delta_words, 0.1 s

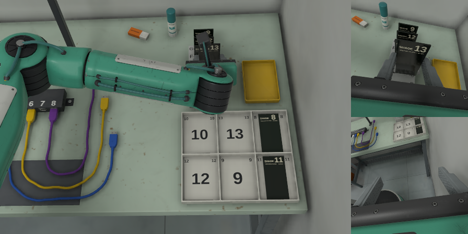R 136 645 -191, -8 55 83, 99 10 3, 110. L 34 835 637, 1 57 82, 100 0 -1, 50. Camera 960, -5 87 50, 100 6 0

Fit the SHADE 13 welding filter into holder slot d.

R right 0 tipaway 0 L left 7 down 8 away 14 tipaway 8 close 9
